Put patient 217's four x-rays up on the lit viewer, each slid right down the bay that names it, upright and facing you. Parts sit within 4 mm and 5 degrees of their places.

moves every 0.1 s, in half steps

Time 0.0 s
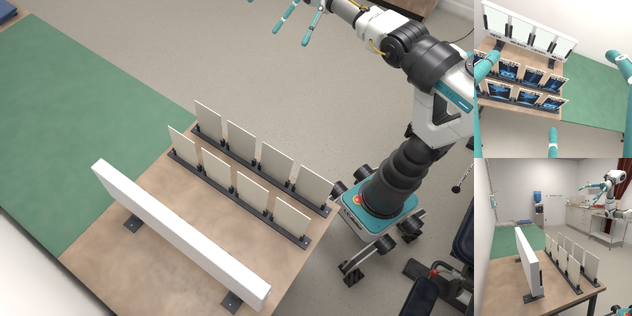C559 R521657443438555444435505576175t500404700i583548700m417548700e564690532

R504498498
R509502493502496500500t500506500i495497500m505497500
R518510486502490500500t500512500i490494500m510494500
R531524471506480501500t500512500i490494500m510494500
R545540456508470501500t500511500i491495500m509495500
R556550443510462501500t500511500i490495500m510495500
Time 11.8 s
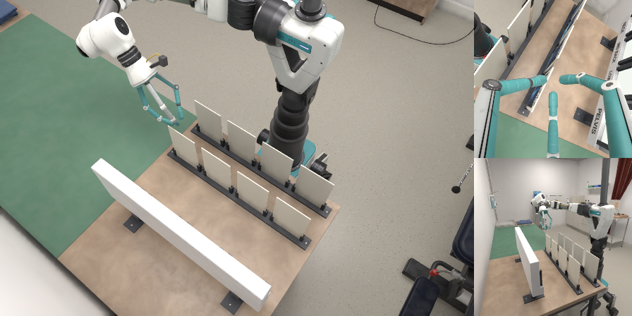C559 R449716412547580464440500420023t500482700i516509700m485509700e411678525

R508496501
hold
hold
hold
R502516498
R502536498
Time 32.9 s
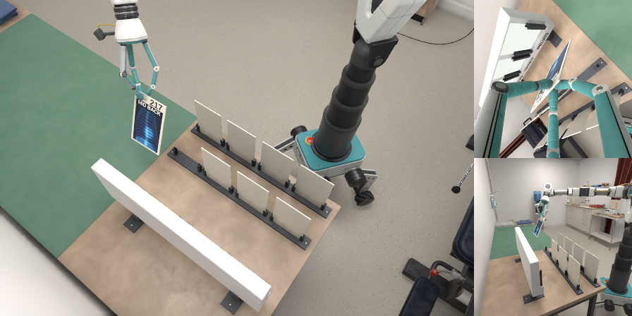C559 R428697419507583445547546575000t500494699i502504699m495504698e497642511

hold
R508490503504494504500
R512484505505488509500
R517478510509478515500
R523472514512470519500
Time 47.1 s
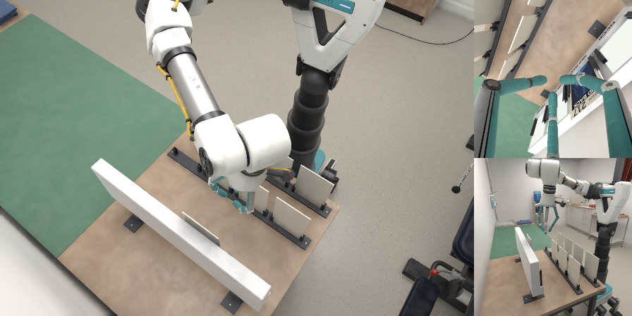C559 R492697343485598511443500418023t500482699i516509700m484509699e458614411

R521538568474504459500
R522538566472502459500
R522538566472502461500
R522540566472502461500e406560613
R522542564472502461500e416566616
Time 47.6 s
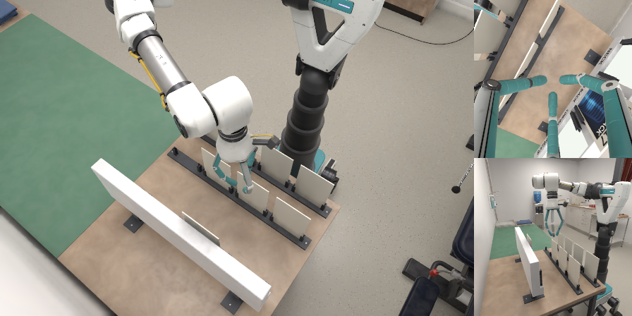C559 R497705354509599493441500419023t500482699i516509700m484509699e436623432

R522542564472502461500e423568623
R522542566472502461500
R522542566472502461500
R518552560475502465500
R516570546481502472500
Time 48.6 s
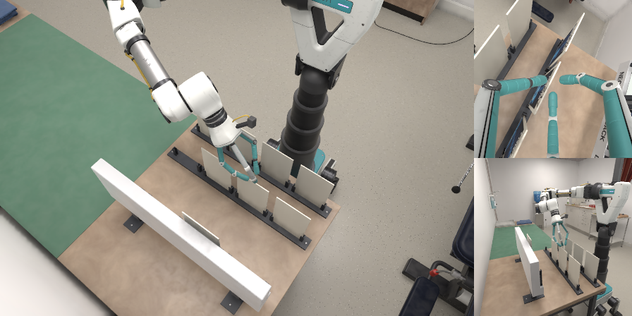C559 R505726370544583467440500420023t500482699i516509700m484509699e421648464

R504502500
hold
hold
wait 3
R502496498
hold
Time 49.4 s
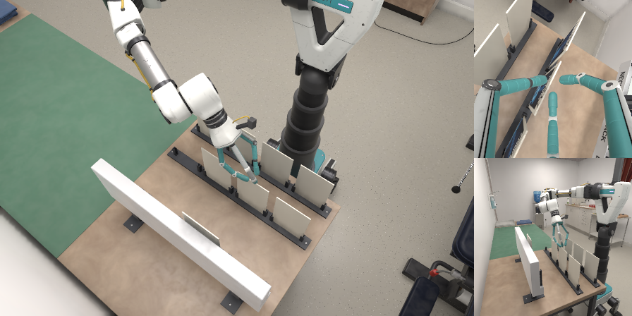C559 R505727370544583467440500420023t500482699i516509700m484509699e421649464

hold
hold
hold
R504510500
R502522502
R502534502e500512504
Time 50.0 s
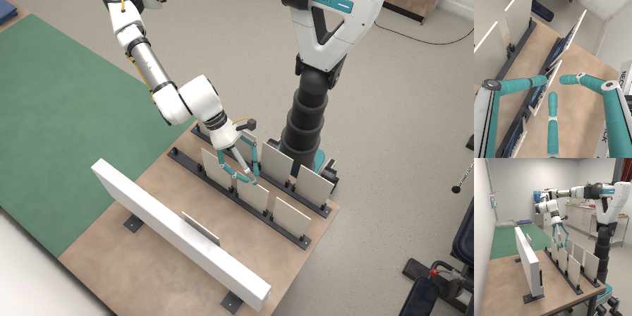C559 R504729370544583467440500420023t500482699i516509700m484509699e421649464

R502536500t500503500i497498500m502499500
R504536500t500505500i495497500m504498500
R504532500t500505500m504498500
R502522502t500505500i495497500m504498500
R502510502t500505500i495497500m504498500
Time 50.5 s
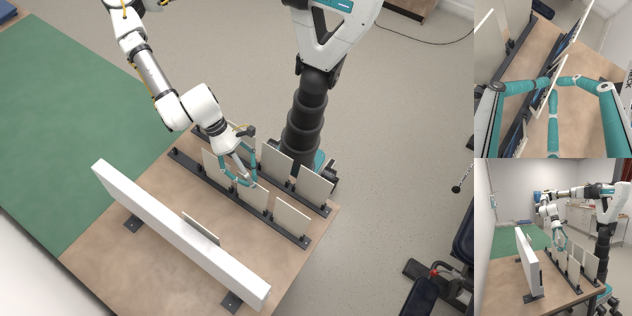C559 R504736370544583467440500420010t500489699i509506700m489506699e422652463

Rt500505500i495497500m504498500
Rt500505500i495497500m504498500
Rt500500499i495496500m504497500
Rt500502499i498497498m501499499
Rt500507497i494495496m505496497
Rt500512496i490493494m509494495
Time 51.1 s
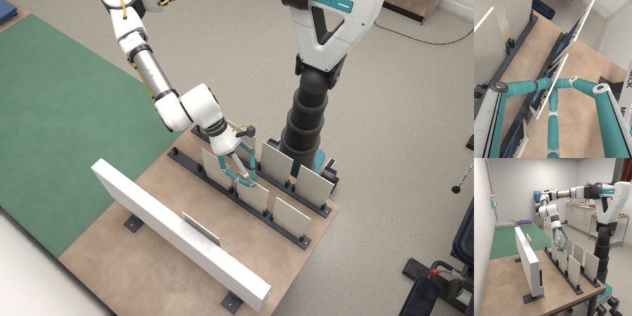C559 R504736370544583467440500420002t500492699i505504699m493504699e422652463

Rt500513495i488491494m512492495
R504498500t500512496
hold
Rt500511496i489490494m510492495
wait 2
R504480500
R504462500
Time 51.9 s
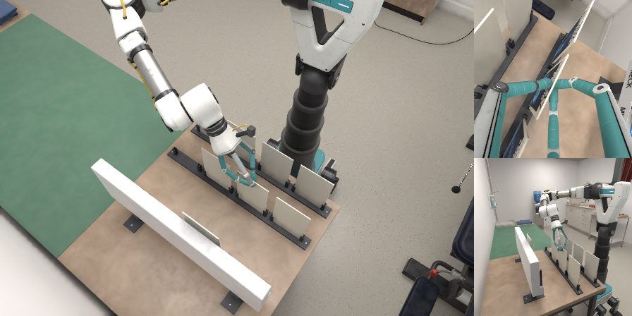C559 R504735370544583467440500420000t500493699i504504699m495504698e422652463

R502436500
R500418500i490489495m509492496
R492398497e494454520
R478386496
R455386489
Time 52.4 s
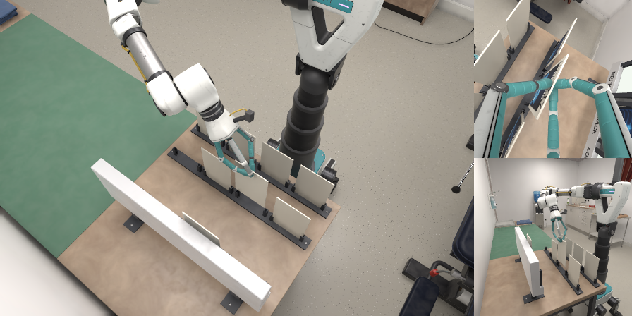C559 R502717369544583466440500420000t500493699i504504699m495504698e421645465

R431394487
R411406489
R396418496
R389428507
R384436517e495490566
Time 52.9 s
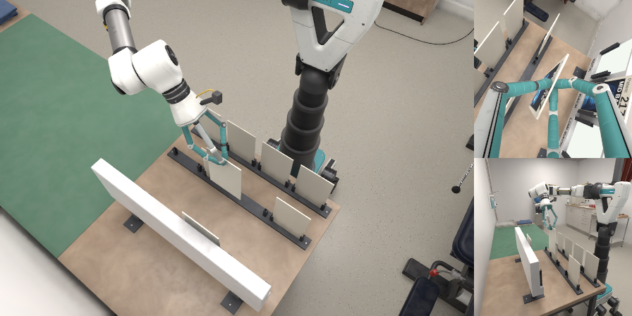C559 R482699368544583467440500420000t500493699i504504699m495504698e420640475

R383444524i491488495m509491496e497488566
R380448530
R380452532
R380450532
R380452532
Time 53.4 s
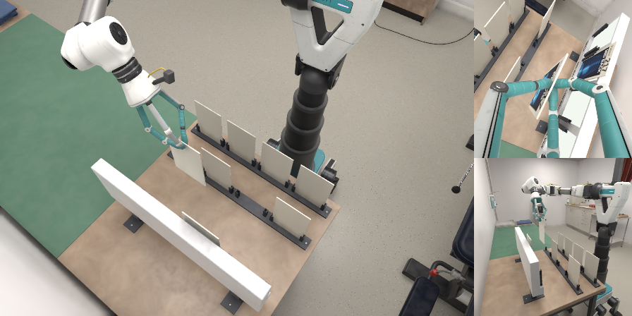C559 R457689375545583466440500420000t500492699i504503699m495503699e419638487

R380452532
R380452530500498502500
R381452528e501490510
R384458513e501484490
R390466491
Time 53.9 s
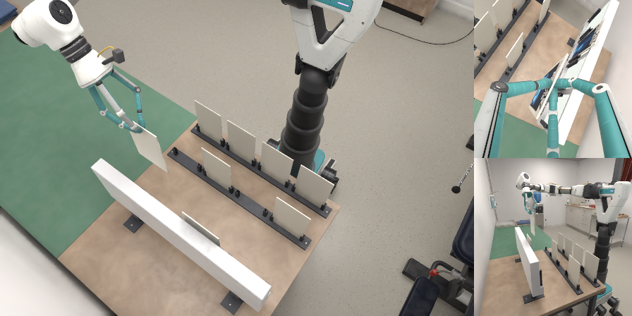C559 R434681380545583466441500420000t500492699i504503699m495503699e420637490

R405480462m508491496
R422490440
R444498438
R463500450
R481500470
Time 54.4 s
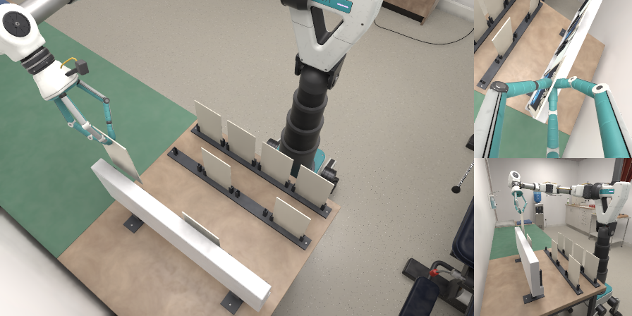C559 R418679370545583467441500419000t500492699i504503699m495503699e420635476

hold
hold
hold
Ri492488495m507492496
hold
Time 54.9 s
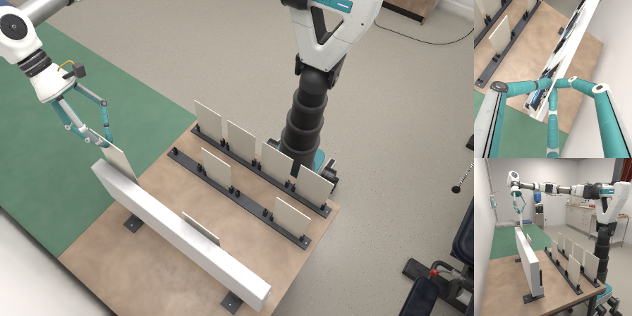C559 R417680368544583467441499419000t500492699i504503699m495503699e420635474

R502502500
R500510500
R500518498
R502522500
R504522500
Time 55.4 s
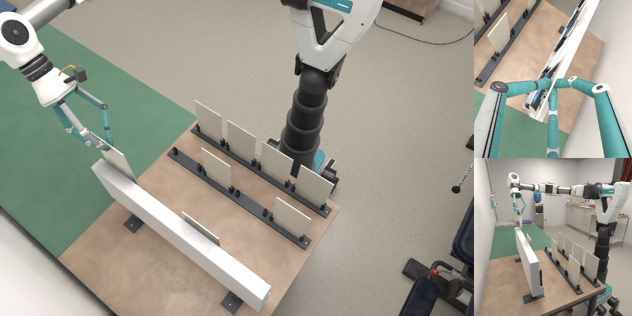C559 R416682368544583467441499419000t500492699i504503699m495503699e420636474

R504520500
R504526500
R502538500
R502552500
R502564500e498542498
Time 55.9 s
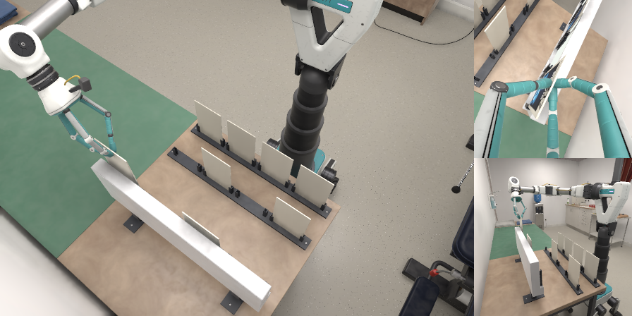C559 R416689368544583467441500420000t500492699i504503699m495503699e420639474

R504574500e500560500
R504576500i493489495m506491496e502574498
R504568500e503572492
R502550500e505560492
R504530500e504540496
